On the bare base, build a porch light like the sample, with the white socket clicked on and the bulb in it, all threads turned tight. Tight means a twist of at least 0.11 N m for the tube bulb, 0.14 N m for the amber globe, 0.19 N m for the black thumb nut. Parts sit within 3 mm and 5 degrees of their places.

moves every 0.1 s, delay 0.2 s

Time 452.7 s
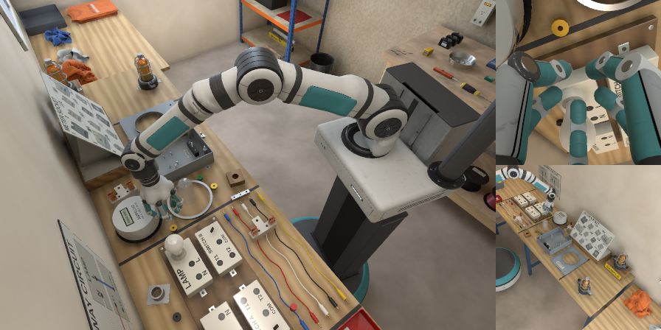C552 R434716370518597486576477439034t500475647i524492646m515521646r485520647l476492647e505596388

hold
hold
hold
hold
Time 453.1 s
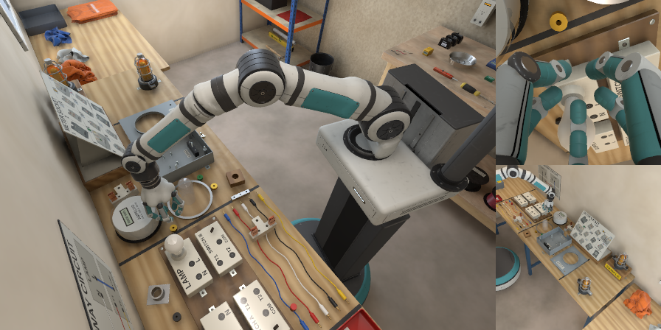C552 R434716370518597486576477439034t500475647i524492646m515521646r485520647l476492647e506596387

R501488499
R501477497
R502467490
R504464480
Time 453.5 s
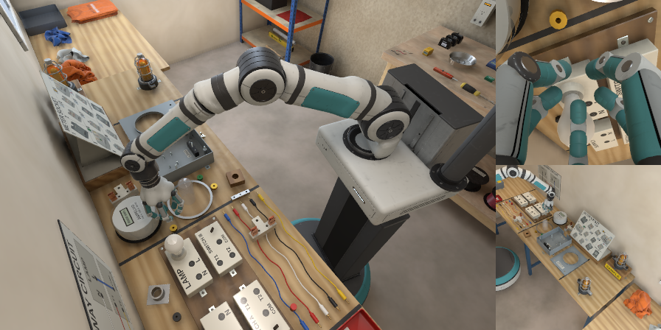C552 R434713369518597486576477439034t500475647i524492646m515521646r485520647l476492647e506595387

R505468463
R507477448
R508488439
R508498437
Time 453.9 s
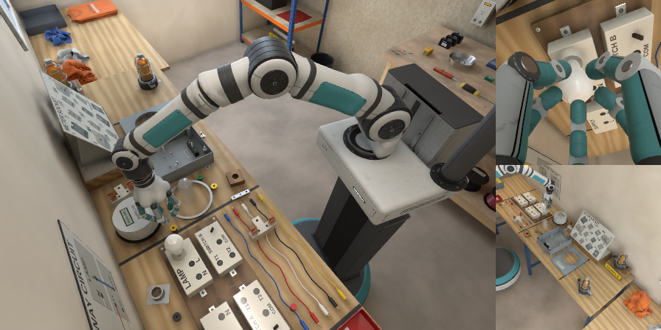C552 R435698354518597486576477439034t500475647i524492646m515521646r485520647l476492647e511587380

R508503437
R508505438
R508510439
R507518442
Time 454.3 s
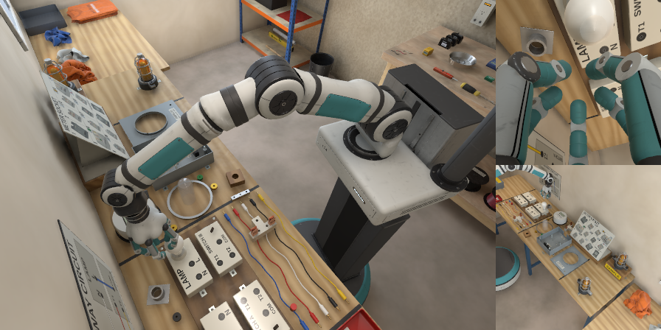C552 R438699326518597487576477439034t500475647i524492646m515521646r485520647l476492647e513592367

R506531450
R505543461
R504548476499500501500
R502548489
